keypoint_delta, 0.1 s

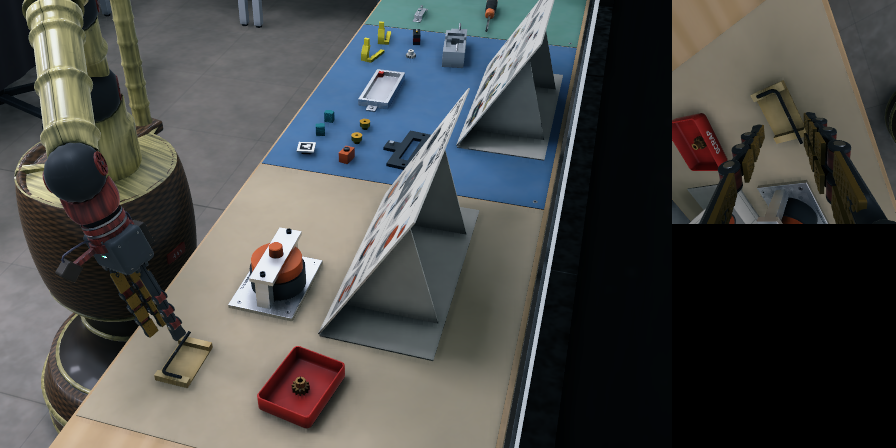R -283 858 895, 31 94 -10, -71 30 64, 48. Base. Camera 933, -1 60 80, 100 2 0

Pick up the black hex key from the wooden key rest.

R488505494515495514496502480 B500500500
